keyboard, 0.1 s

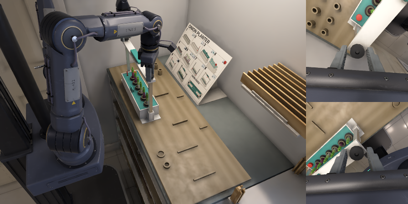R -12 565 760, 0 100 -1, -23 -1 -97, 41. L -140 566 1087, 0 100 0, -61 0 -79, 41. Base. Camera 854, 0 69 73, 100 0 0

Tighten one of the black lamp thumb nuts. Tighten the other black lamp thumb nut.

R> a1 q11 L> s1 q11
